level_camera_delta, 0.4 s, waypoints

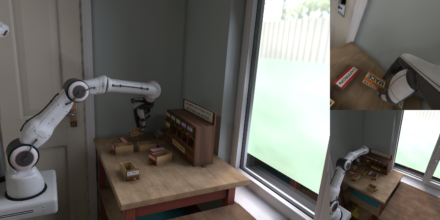R -133 510 1559, 3 100 2, -47 -1 88, 16, tips 21 39 177, 22 91 178, 9 62 93, -14 58 82, -30 58 75. Base. Camera 600, 1 25 97, 100 -3 0

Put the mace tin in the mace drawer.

R541463426505511488485t501515496i502485496m500500497r499501498l500501498 B500500500
